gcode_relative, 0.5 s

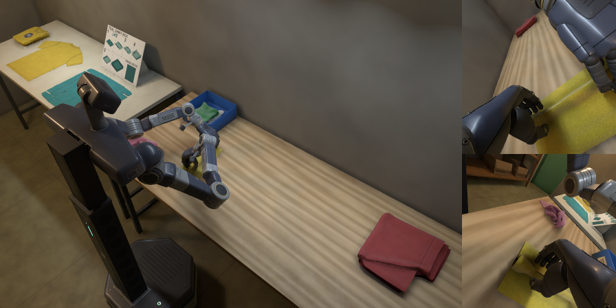R 395 -47 844, 0 0 -100, -23 97 0, 30, tips 15 25 125, 21 70 126, 4 70 125, -12 71 122, -28 73 109. L 561 -9 841, 0 0 -100, -22 98 0, 31, tips 15 -24 124, 21 -70 125, 4 -70 125, -12 -71 122, -28 -72 109. Base. Camera -460 -1228 2305, 50 52 -69, 68 -73 -6

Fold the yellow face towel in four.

T1 G91 G1 X1.3 Y0.7 Z0.4 A0.0 B0.0 C0.0 S31.2
T2 G91 G1 X-0.3 Y0.0 Z-0.3 A0.0 B0.0 C0.0 S31.2
